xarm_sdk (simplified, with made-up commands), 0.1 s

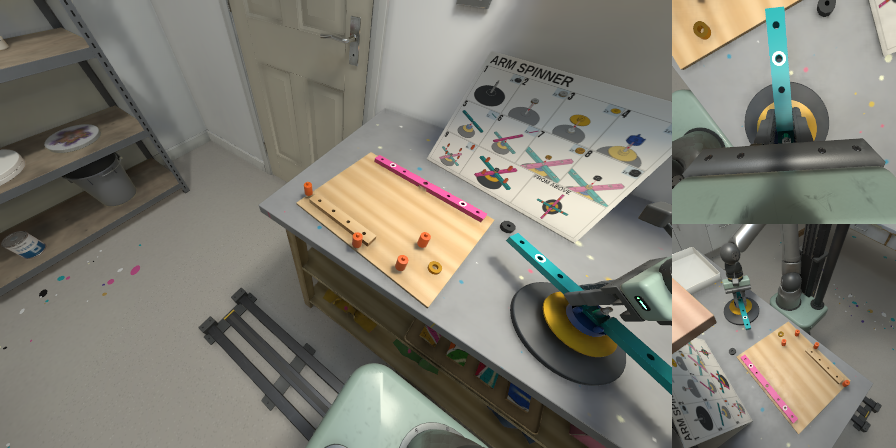R 375 -26 91, 15 27 -95, 88 -48 0, 23. Base. Camera -8 196 492, 49 38 -78, 61 -79 0
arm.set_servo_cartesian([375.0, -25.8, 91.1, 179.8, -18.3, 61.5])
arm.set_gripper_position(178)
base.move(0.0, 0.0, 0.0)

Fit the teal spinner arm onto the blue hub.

arm.set_servo_cartesian([374.3, -25.0, 91.1, 179.8, -18.3, 61.5])
arm.set_gripper_position(263)
base.move(0.0, -0.1, 0.0)
